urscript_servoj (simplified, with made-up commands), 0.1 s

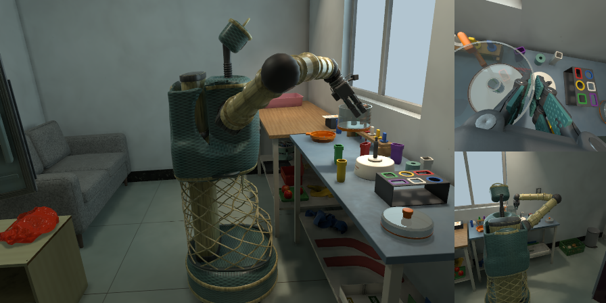R joints 144 60 57 134 83 75 76, 622 -252 266, 59 -7 -80, -9 -100 2, 9. Torso joints 505. Base. Camera 167 -1615 547, -9 95 -31, 100 7 -6
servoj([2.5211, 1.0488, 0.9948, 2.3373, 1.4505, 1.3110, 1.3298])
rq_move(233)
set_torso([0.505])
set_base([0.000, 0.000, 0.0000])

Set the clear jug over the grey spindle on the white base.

servoj([2.5681, 1.1114, 0.9664, 2.3047, 1.4532, 1.3863, 1.3110])
rq_move(255)
set_base([0.000, 0.000, -0.0004])
